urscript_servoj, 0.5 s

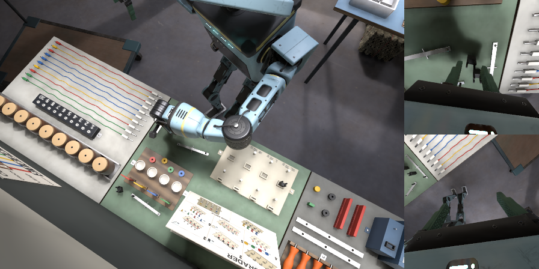R joints 144 67 -83 115 -62 115 -125, 362 -338 381, 0 0 -100, 0 -100 0, 110. L joints 113 19 -105 88 92 -76 73, 511 68 73, -1 0 -100, 7 -100 0, 43. Torso joints 442. Base. Camera 627 446 1107, -20 -23 -95, -76 66 0
servoj([2.5089, 1.1654, -1.4561, 2.0063, -1.0775, 2.0157, -2.1743]) # right
rq_move(0) # right
servoj([1.9809, 0.3360, -1.8281, 1.5422, 1.6004, -1.3235, 1.2710]) # left
rq_move(156) # left
set_torso([0.442])
set_base([0.000, 0.000, 0.0000])

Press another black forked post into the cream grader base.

servoj([1.9160, 0.3277, -1.8508, 1.5188, 1.5448, -1.2772, 1.2721]) # left
